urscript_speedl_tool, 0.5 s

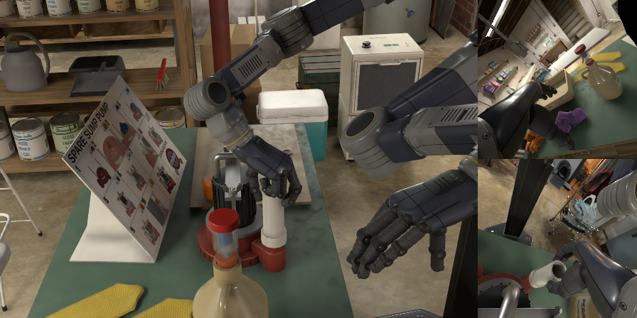R 37 613 880, 1 100 -1, 96 -1 -29, 39, tips 15 19 124, 24 74 125, 6 73 125, -10 40 66, -22 40 60. L 180 478 533, -24 96 -13, 95 26 17, 96, tips 15 12 123, 21 -106 124, 4 -106 125, -13 -107 122, -28 -104 102. Base. Camera 789, -2 51 86, 100 5 0

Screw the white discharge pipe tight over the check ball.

speedl(in_tool([0.000, 0.001, 0.000, -0.01, 0.00, 0.04]), a=5) # right
rq_move(198) # right
set_thumb([0.003, 0.027, -0.006]) # right
set_index([-0.002, -0.013, -0.001]) # right
set_middle([0.000, -0.010, -0.004]) # right
set_ring([0.000, 0.000, -0.006]) # right
set_little([0.002, 0.000, -0.004]) # right
speedl(in_tool([0.000, 0.001, 0.000, 0.00, 0.00, 0.00]), a=5) # left
rq_move(0) # left
set_thumb([0.000, 0.000, 0.000]) # left
set_index([0.000, 0.000, 0.000]) # left
set_middle([0.000, 0.000, 0.000]) # left
set_ring([0.000, 0.000, 0.000]) # left
set_little([0.000, 0.000, 0.000]) # left
set_base([0.000, 0.000, 0.000])
